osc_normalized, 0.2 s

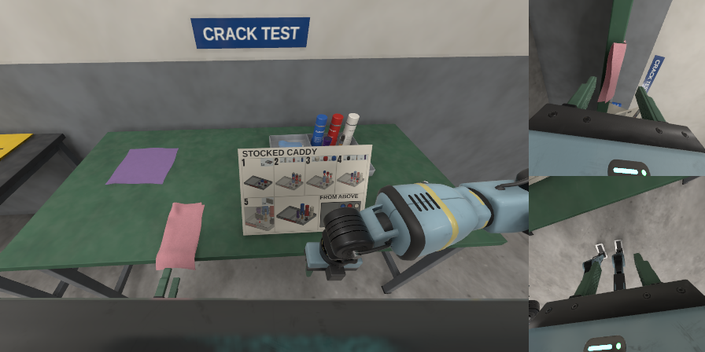R 276 -148 103, 1 1 -100, 1 -100 -1, 59. L 290 278 3, 100 3 -1, 1 -1 100, 71. Base. Head 0 46. Camera 94 0 642, 70 0 -72, 0 -100 0

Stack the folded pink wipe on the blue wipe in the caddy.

[0.000, 0.000, 0.000, 0.000, 0.000, 0.000, -0.07, 0.092, 0.006, -0.012, 0.000, 0.000, 0.000, -0.28, 0.000, 0.000, 0.000, 0.000, 0.000]
